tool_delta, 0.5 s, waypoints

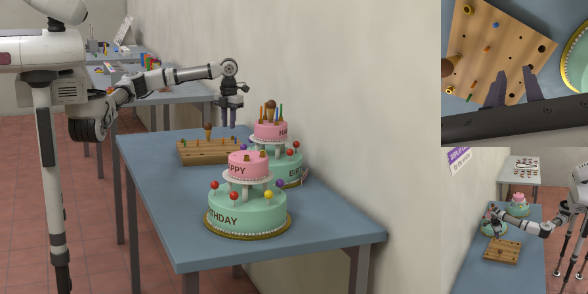R 32 575 2082, 0 100 0, 78 0 -63, 27. Base. Camera 709, 0 30 95, 100 0 0

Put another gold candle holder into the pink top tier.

R596445545500501500500 B500500500
